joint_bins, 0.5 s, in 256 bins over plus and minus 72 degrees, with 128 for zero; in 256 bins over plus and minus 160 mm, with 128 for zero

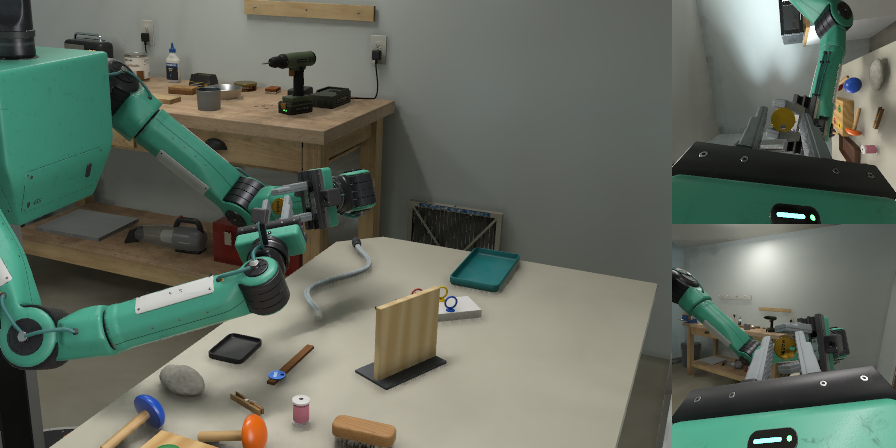R joints 41 14 -29 76 -43 79 -92, 611 -12 263, -30 89 34, 94 22 25, 29. L joints 46 16 -32 77 127 -83 4, 611 9 256, -36 -93 7, 24 -16 -96, 42. Torso joints 628. Camera 1200 -1274 707, -33 88 -32, 93 36 2

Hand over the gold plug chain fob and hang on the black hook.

128 128 128 128 128 128 128 53 128 128 128 128 128 128 128 51 128
